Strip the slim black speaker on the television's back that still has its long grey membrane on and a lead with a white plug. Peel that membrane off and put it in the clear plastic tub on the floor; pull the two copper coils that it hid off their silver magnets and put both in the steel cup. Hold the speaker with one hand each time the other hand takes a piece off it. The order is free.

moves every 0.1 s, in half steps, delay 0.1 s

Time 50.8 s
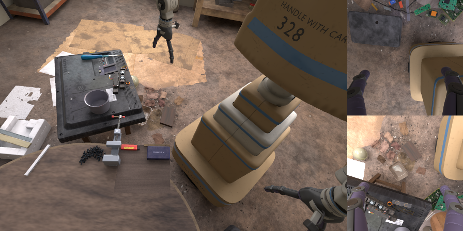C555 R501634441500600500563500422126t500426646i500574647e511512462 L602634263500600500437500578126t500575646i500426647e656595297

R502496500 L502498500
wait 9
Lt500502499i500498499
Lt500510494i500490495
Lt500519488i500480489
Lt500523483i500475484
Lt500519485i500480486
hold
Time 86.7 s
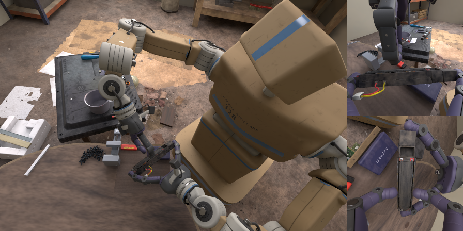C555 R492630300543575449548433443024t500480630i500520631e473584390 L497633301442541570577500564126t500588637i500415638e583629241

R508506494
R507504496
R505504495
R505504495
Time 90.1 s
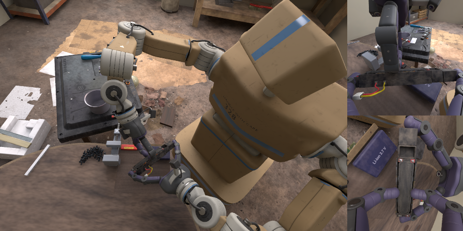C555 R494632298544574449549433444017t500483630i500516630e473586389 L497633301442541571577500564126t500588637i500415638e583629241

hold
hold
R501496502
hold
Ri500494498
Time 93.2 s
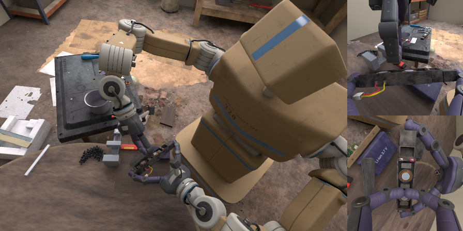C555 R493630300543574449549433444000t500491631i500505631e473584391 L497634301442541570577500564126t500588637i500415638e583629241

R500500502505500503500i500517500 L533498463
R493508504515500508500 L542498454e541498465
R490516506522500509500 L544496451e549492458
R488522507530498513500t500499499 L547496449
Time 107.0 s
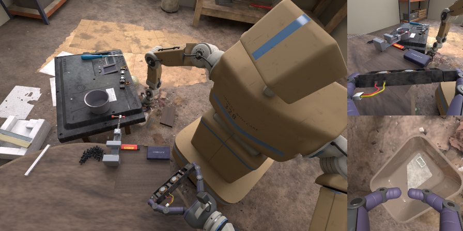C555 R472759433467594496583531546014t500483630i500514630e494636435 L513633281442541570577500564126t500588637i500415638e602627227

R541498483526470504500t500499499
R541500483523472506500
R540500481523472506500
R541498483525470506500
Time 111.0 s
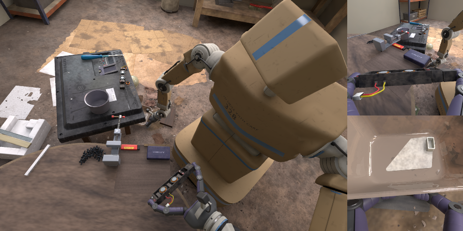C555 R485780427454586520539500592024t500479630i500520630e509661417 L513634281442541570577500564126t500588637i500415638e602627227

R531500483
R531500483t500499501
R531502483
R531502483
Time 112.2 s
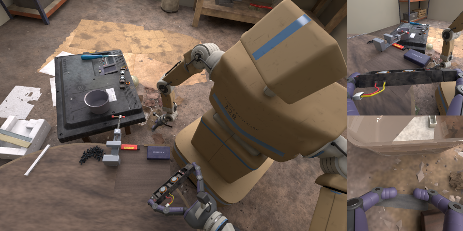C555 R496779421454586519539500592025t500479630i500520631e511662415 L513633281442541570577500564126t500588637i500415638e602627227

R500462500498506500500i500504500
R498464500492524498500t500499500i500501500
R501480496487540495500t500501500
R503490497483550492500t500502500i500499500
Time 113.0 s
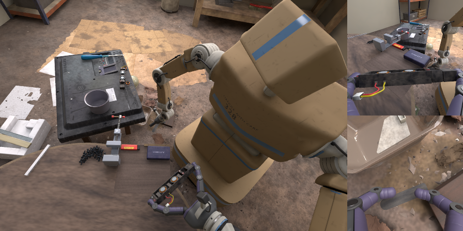C555 R498773419470592523578509562029t500477630i500523631e505655425 L513633281442541570577500564126t500588637i500415638e602627227

R503496497480558491500
R505496497480558491500
R505496497480558491500
R504496499481558492500
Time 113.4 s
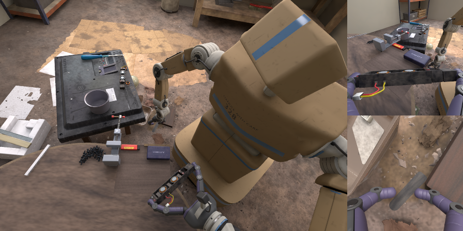C555 R499773418485597518597511521029t500477630i500523631e505652429 L513633281442541570577500564126t500588637i500415638e602627227

R502496499481558492500
R503496497481554493500
R504496499481550493500
R502496499485540494500
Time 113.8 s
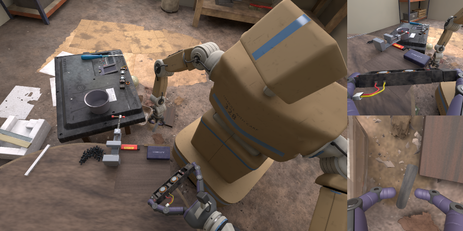C555 R500773418496600508597506477029t500477630i500523631e506650433 L513633281442541570577500564126t500588637i500415638e602627227

R502496499489530495500
R502498500494516499500
R500498500498506500500
hold
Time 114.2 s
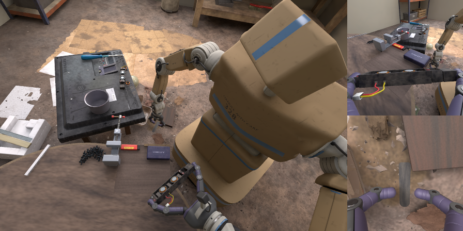C555 R501773417500600500590500456029t500477630i500523631e508650435 L513633281442541570577500564126t500588637i500415638e602627227

hold
R500506498500496500500i500499499
R499516496500494500500t500502499i500494498
R499520496500494502500t500499500i500499500
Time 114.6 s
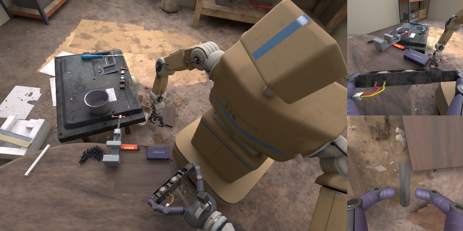C555 R501774417500600500590500456029t500477630i500523631e508650434 L513633281442541570577500564126t500588637i500415638e602627227

R499516498500494502500t500504498i500493497
R500512498t500501500i500501501
R500510498t500501500
R500508500
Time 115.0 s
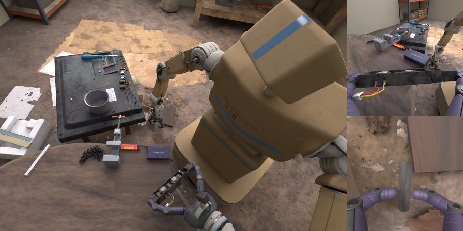C555 R500778416500600500591500459022t500480629i500518629e509654431 L513633281442541570577500564126t500588637i500415638e602627227

R500506500
R500504502
hold
hold
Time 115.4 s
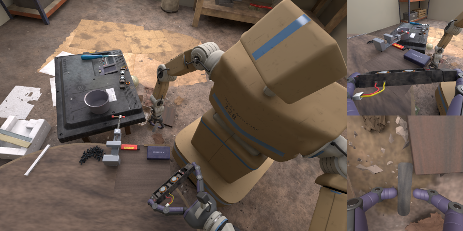C555 R500780416500600500591500459025t500479630i500520630e510656429 L513633281442541570577500564126t500588637i500415638e602627227

Rt500504501i500496501
hold
Ri500495500
R500498500t500503500i500495500
Rt500503500i500495500
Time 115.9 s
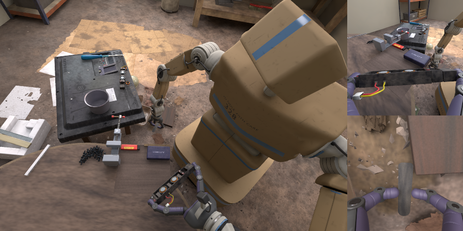C555 R500780417500600500591500459018t500482630i500517631e510656429 L513634281442541570577500564126t500588637i500415638e602627227

Rt500500499i500498500
Ri500497499
Rt500502498i500494497
Rt500504498i500492496
Ri500493496
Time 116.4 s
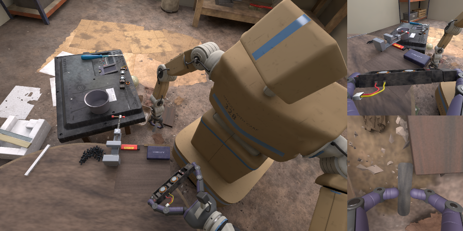C555 R500780416500600500591500459017t500482630i500516630e510656429 L513634281442541570577500564126t500588637i500415638e602627227

Rt500506497i500492496
hold
hold
R500496500t500505498
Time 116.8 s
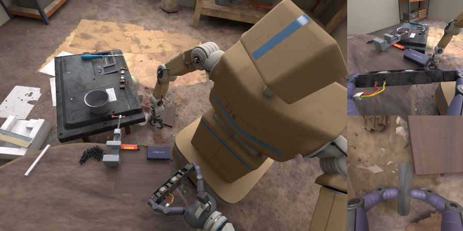C555 R500780416500600500591500459017t500482630i500516630e510656429 L513633281442541570577500564126t500588637i500415638e602627227

R500492500
R500488500
R500486500
R502482500
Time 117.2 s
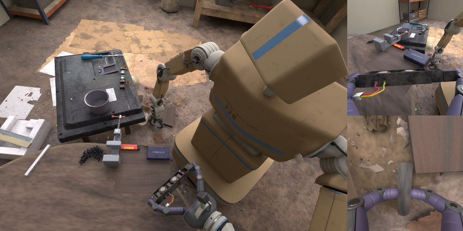C555 R500779417500600500591500459017t500482630i500515630e510655430 L513633281442541570577500564126t500588637i500415638e602627227

R504472499
R502448500497504503500
R500428502495508505500
R481420512492510508500
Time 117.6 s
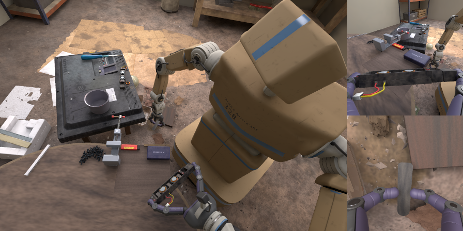C555 R500771417498600499590501457017t500482630i500515630e508649436 L513633281442541571577500564126t500588637i500415638e602628227

R457428527489512510500
R431454541489512512500
R414482552489512512500
R408494559489512510500
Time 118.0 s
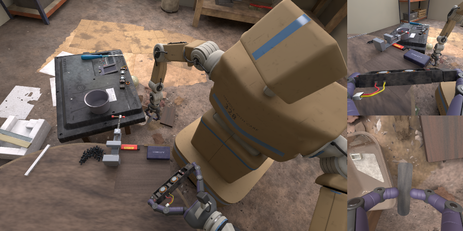C555 R489759423490599493586505450017t500482630i500515630e504636445 L513633281442541570577500564126t500588637i500415638e602627227

R409500557489512510500
R427520540491512510500
R445540526491512510500
R469550509494508507500
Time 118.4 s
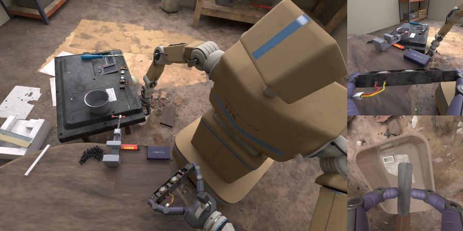C555 R472762434483598487581507442017t500482630i500515630e504639443 L513633281442541570577500564126t500588637i500415638e602627227

R486544499499504506500
R495526495
R501508496500502502500
hold
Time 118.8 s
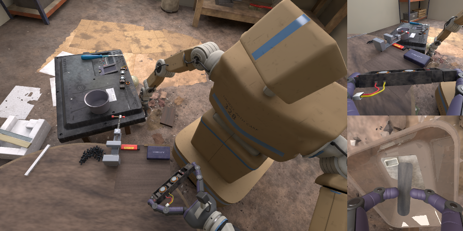C555 R468770434479597485579508439017t500482630i500515630e508652433 L513633281442541570577500564126t500588637i500415638e602627227

hold
R500496500t500505498i500494498
Rt500502499i500498499
Rt500499500i500501500
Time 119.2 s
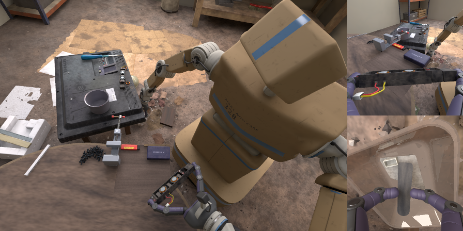C555 R469771434479597485579507439017t500482630i500516631e508652432 L513633281442541570577500564126t500588637i500415638e602627227

Rt500496500i500503500
Ri500504500
Ri500504500
hold
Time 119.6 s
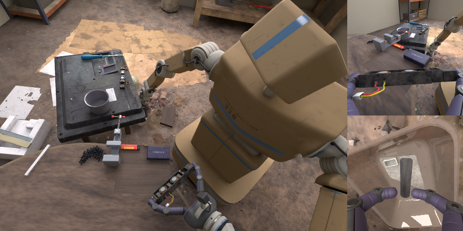C555 R469771434479597485579507439023t500479630i500518631e508652432 L513633281442541570577500564126t500588637i500415638e602627227

hold
Rt500501500i500501500
Rt500501500
R502492500
R505472505
R511450507502500500500
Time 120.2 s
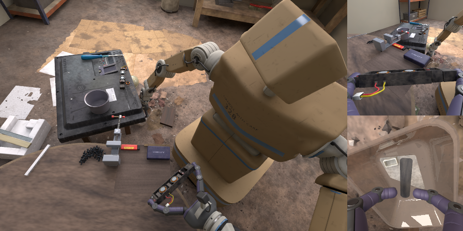C555 R469770434479597485579508439025t500479630i500520631e508652433 L513634281442541570577500564126t500588637i500415638e602628227

R524426504504498499500e474410568
R534410496509496496500
R551408483516492493500
R561414469521488490500
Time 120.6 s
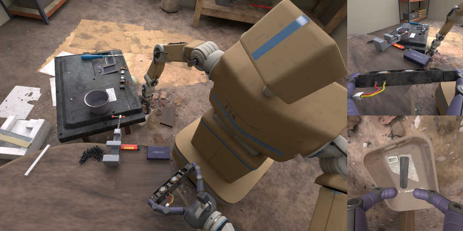C555 R473756434480597489579510440025t500479630i500520631e503634446 L513634281442541571577500564126t500588637i500415638e602628227

R564420464524486487500
R565420460522484485500
R565422458521482480500
R562424453518480477500
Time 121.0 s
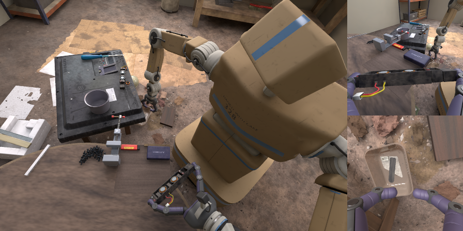C555 R487739427488599504586512450025t500479630i500520631e498618450 L513634281442541571577500564126t500588637i500415638e602628227

R560428453514478477500
R559430450510476474500
R554434447509474471500
R553436443509474471500
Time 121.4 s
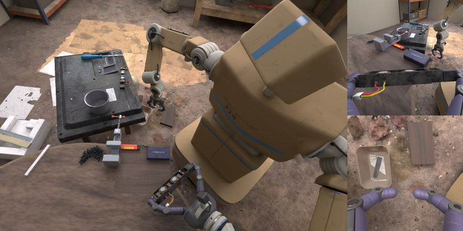C555 R500724417503599513594501465025t500479630i500520631e495616448 L513634281442541570577500564126t500588637i500415638e602628227

R539448450507478479500e473544448
R525460455506484485500e461522439
R521468456505486487500e451502431
R520466451505486489500e445488419
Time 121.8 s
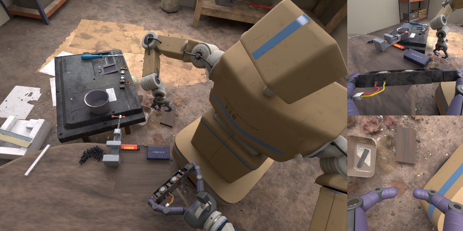C555 R509712405516597518597488480025t500479630i500520631e489622439 L513633281442541570577500564126t500588637i500415638e602627227

R519460439505482489500e440480397
R517456426504478491500e442476380
R514452413504478493500e452472365
R511450408503478495500e464460364
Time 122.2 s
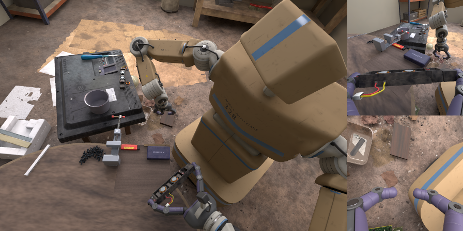C555 R513705392520595522598481493025t500479630i500520631e477618419 L513634281442541570577500564126t500588637i500415638e602628227

R507446407501478494500e476442373
R505440411497478493500e490426393 L501496502
R499430416493478494500e499408418 L490496516
R495422425489478493500e507396446 L476498531
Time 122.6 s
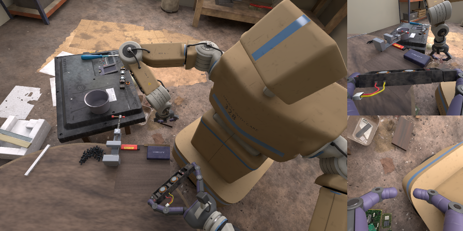C555 R514693373520594526597477509025t500479630i500520631e471606392 L513633281442541571577500564126t500588637i500415638e601627227

R490416436485480492500e512392476 L465498543
R486410447483484492500e512406509 L462496547
R484402455480484491500 L461494550
R481400460477484493500 L462496549
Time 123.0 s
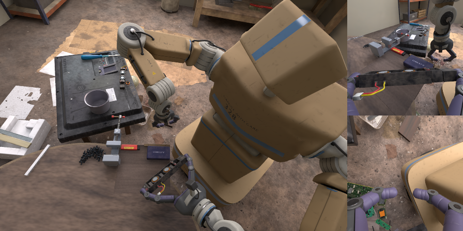C555 R511676359520596520593475526025t500479630i500520631e473584386 L506634289442541571577500563126t500588637i500415638e594627231

R478400464477486493500 L465498545
R478402464480486491500 L470496538
R478404456479486493500 L482496525
R477410449480486497500 L494496509
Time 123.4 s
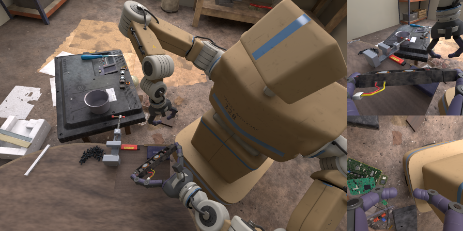C555 R507655350524597506588476541025t500479630i500520631e476572397 L498634299442541571577500563126t500588637i500415638e586626237

R478416437482486500500e520460486
R476426429483486502500
R474436418484486507500
R476448412483486510500
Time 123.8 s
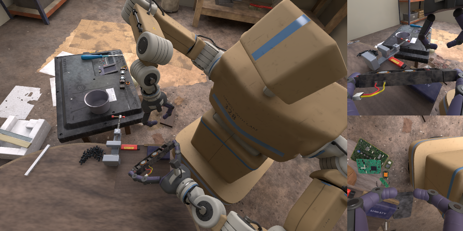C555 R501637337524597495583482553025t500479630i500520631e480564395 L497634301442541571577500564126t500588637i500415638e585626238

R477456406485488513500
R477462406487490513500
R486478412489490514500
R495498425491492512500
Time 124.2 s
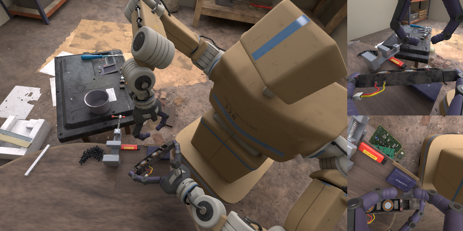C555 R495627317518598487578494562025t500479630i500520631e486558381 L497633300442541570577500564126t500588637i500415638e585626238

R508516447
R516526465
R514520483
hold
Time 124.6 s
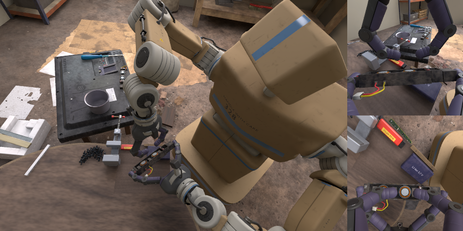C555 R496630304513598485576500565025t500479630i500520631e489558370 L497633300442541570577500564126t500588637i500415638e585626238

R501500502498500500500
R501500502498500500500
hold
Rt500503500i500497500
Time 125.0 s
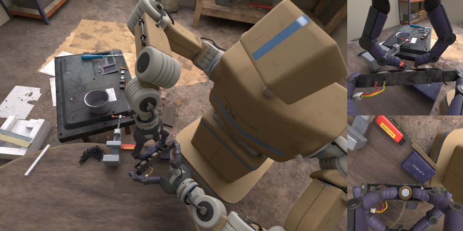C555 R496631304513598484576501565025t500479630i500520631e489559370 L497633300442541570577500564126t500588637i500415638e585626238

R502498500t500504498i500494498
R504502499t500502500i500498500
R505502497t500504498i500493497
R504502499t500499501i500501501
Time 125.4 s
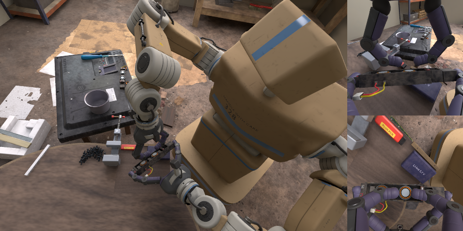C555 R497631303513598484576501565018t500482629i500517630e489560370 L497633300442541570577500564126t500588637i500415638e585626238

R504500501
Rt500498501
R502498500
hold
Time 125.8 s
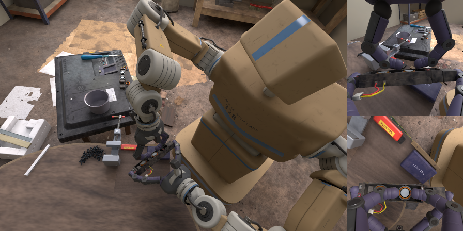C555 R497632303513598484576501565019t500482630i500517630e489560370 L497633300442541570577500564126t500588637i500415638e585626238

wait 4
R504498501
hold
hold
R501498502
hold
hold
R502498500
R502500499
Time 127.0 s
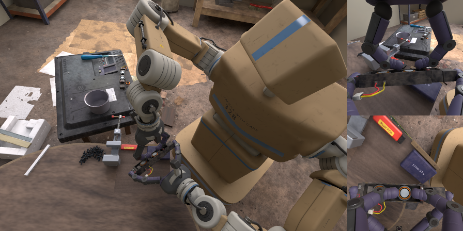C555 R497632303513598484576501565019t500482630i500517631e488560370 L497633300442541570577500564126t500588637i500415638e585626238

hold
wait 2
R504498501
R504498499
hold
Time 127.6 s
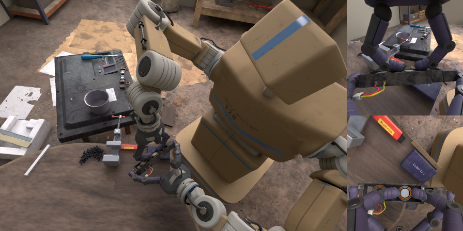C555 R497633303513598484576501565019t500482630i500517630e488560370 L497633300442541570577500564126t500588637i500415638e585626238

R502498500
hold
hold
Rt500506500i500495500
hold
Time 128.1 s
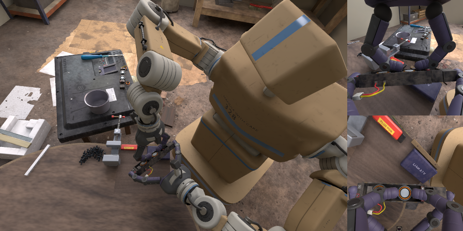C555 R498633303513598484576501565019t500482630i500517630e489560369 L497634300442541571577500564126t500588637i500415638e585626238

hold
Rt500501499i500498499
Rt500502498i500495497
hold
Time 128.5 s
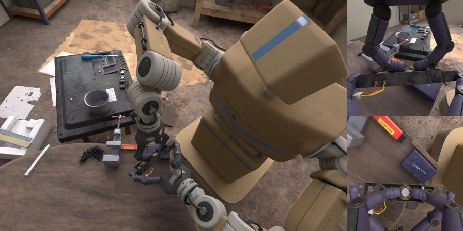C555 R497632303513598484576501565016t500484631i500516632e489560370 L497634300442541571577500564126t500588637i500415638e585626238

Rt500503498
hold
hold
hold
R501496502
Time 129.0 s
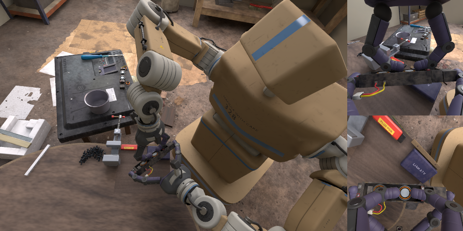C555 R498633303513598484576501565016t500484630i500516631e488560369 L497634300442541570577500564126t500588637i500415638e585626238

hold
R501496502
R500494502
R499494504e504494499
